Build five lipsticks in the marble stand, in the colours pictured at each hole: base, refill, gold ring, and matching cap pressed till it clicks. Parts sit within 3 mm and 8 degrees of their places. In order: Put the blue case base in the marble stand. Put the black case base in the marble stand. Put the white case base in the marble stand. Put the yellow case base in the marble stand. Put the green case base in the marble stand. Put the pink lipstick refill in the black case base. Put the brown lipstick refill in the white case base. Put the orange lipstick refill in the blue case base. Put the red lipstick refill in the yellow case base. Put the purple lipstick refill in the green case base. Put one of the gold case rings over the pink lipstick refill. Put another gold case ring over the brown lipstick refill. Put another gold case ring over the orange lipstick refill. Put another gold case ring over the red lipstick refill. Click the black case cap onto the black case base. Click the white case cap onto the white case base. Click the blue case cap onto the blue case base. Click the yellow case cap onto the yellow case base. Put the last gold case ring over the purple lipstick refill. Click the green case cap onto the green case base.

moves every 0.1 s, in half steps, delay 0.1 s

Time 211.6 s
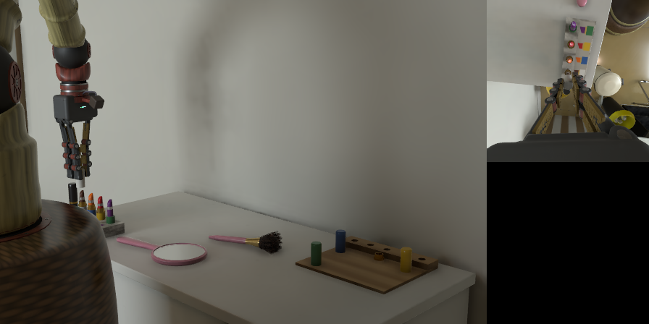C512 R400586644501600500439500421019e403456558

hold
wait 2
R501496496
R503496494
hold
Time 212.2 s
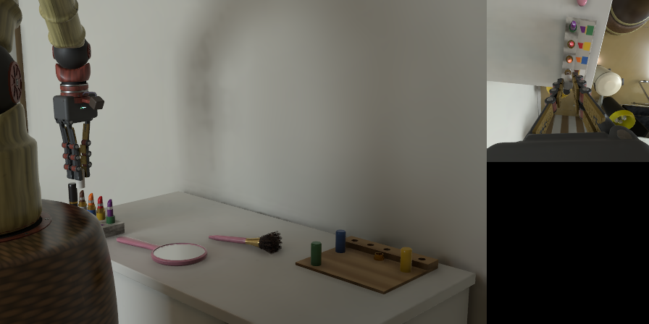C512 R400586644501600500439501421019e403456558

hold
hold
R500502497
R500506497
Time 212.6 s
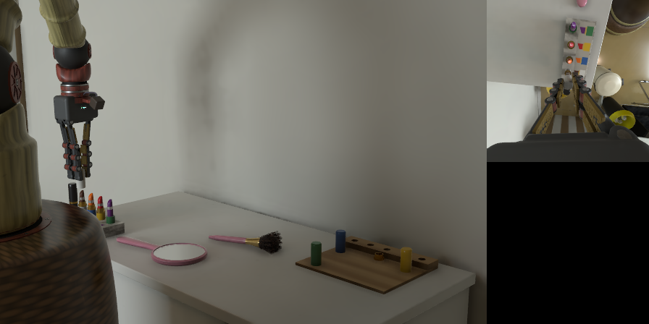C512 R400586644501600500439501421019e403456557

R500514497
R500520497
R500524497
R501522499
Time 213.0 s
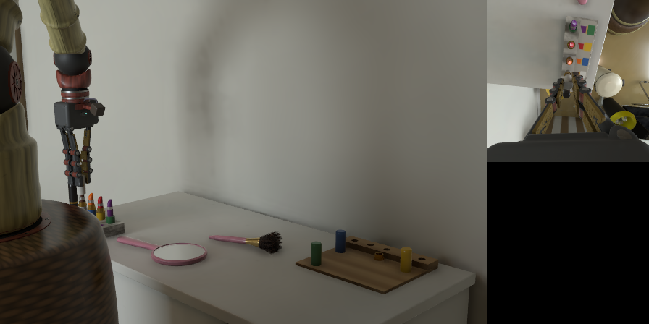C512 R400591644501600500439500421019e403458559

R500516497500504500500
R500510497500510500500
R500504497500520500500
R500504497500532500500
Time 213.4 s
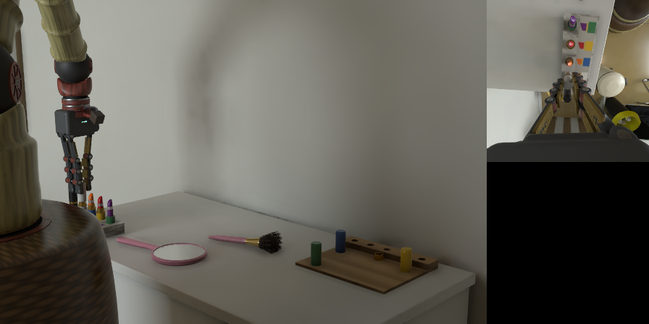C512 R400595644501600500435500424019e403461560

R500504497500536500500
R500504497500534500500
R500506494500522500500
R500510494
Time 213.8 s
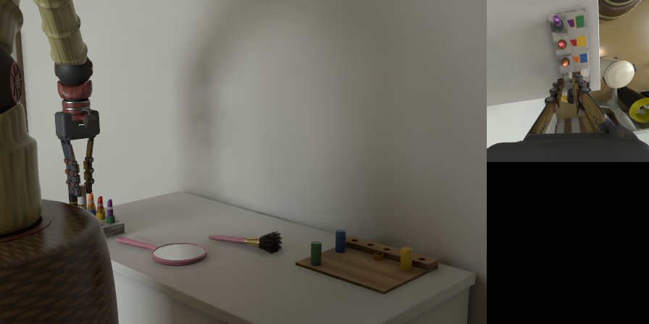C512 R400596645501600499418500442019e403462561

R500514492
R500518492500500500500
R500524492
R501528490
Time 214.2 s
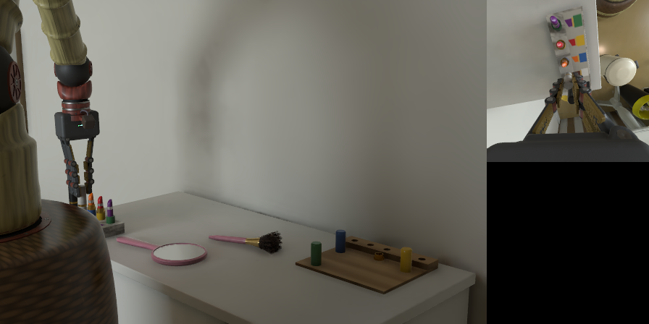C512 R400596644501600500417501444019e403462561

R501528490
R500524492
R501514493
R500504494
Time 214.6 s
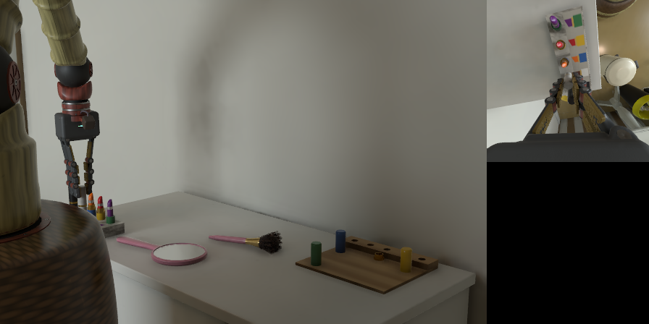C512 R400597644501600500417501444019e403463562

R500502494
R500502494
hold
hold
